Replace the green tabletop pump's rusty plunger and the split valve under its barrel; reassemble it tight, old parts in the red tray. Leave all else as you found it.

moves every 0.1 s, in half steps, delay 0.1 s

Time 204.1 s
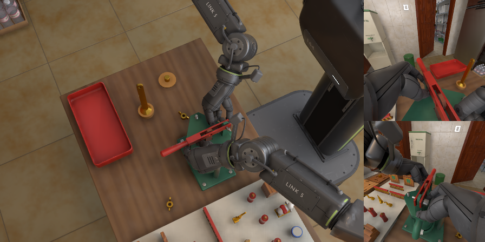C567 R522739344526579444410500457006t512526605i513553606m506537562r492534555l482533550e501691446 L503739332473579555590500543004t513472605i513448606m505464563r492466555l482467550e594692270

Rt509546464i512456462r500500497 Lt506462477i508536476m500500497r500500497l501500498
Rt509546464m500500497l501500498 L502500501t509454463i512543461
R500500497t508544466r500500498l501500498 L502496501m500500497l501500498
R500494497t508542468m500500497r500500498 L500492500t508456465i512545461r500500498l500500498
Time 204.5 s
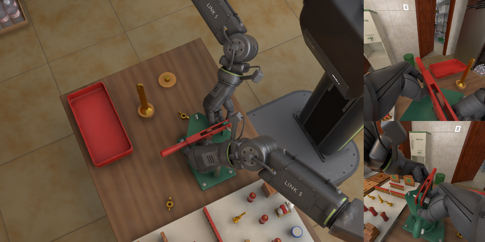C567 R523739344526579444410500457002t513531603i513554604m506537559r492534553l482533548e501691446 L503740332473579555590500543000t513468603i513449605m506463560r492466553l482467548e594692271

R497490498t508541469i513452462r500500498l500500498 L498486499t508459467m500500497r500500498
R497486498 L500482497i513547461r500500498l500500498
R498484499m500500498r500500498l500500498 L500478497
R498482499 L500474497m500500497r500500498l500499498
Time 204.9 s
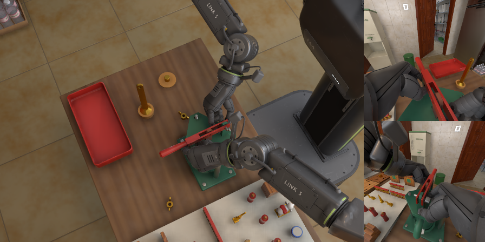C567 R523739344527579445410500457002t513531603i513555604m506537556r492533550l482533545e501691446 L503740332474579555590500543000t512466603i513447604m506463557r492466551l482467546e594692271

R498480499 L500474497
R498480499m500500498r500501499l500501499 L500474497
R498480499e502482504 L498474499t509460468m500499498r500499498l500499499
R498480499 L498474499
